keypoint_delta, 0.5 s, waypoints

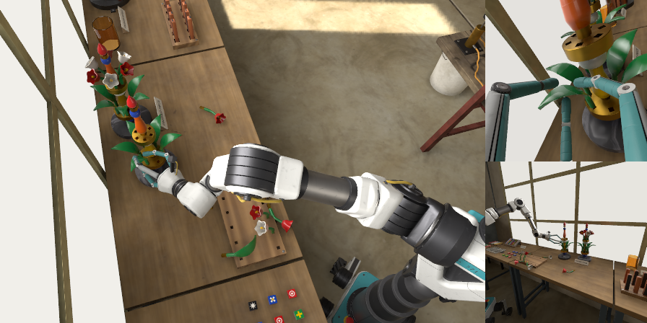R -324 1099 625, -71 30 64, 56 78 26, 28, tips 0 -20 199, 17 10 200, -18 11 199. Base. Camera 1289, 1 87 49, 100 -1 0

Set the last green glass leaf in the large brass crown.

R531445446470478452468473485t500498500i501501500m499500500 B500500500
